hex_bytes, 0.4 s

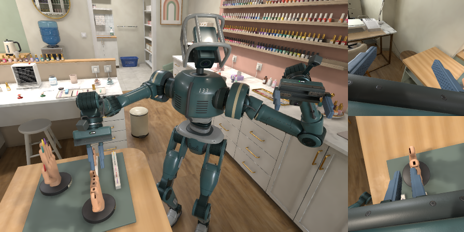R -232 436 486, 16 87 -46, -94 0 -34, 18. L 350 208 470, -36 23 -91, -93 2 37, 110. Base. Camera 652, 2 46 89, 100 -3 0

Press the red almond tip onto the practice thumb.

3FC6AB84D7E68BA801D59800800800800800800000800800800
